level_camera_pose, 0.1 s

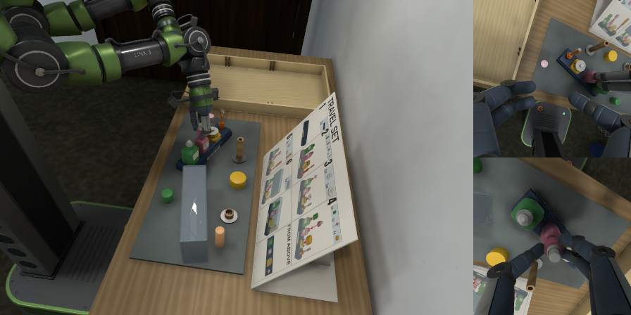R -72 598 686, -3 100 6, -39 -7 92, 18, tips 0 -18 145, 12 17 147, -12 17 147. L -124 508 861, 39 91 -17, 9 -22 -97, 42, tips 0 30 129, 12 -29 130, -12 -29 130. Base. Camera 713, 3 72 70, 100 -5 0
R482650422497600506461493592018t500500500i500500500m500500500 L469627465539591483509478403042t500500500i500500500m500500500 B500500500

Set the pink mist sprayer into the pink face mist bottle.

R482650422497600506461493592003t500513495i500490496m500489496 L469627465539591483509478403041
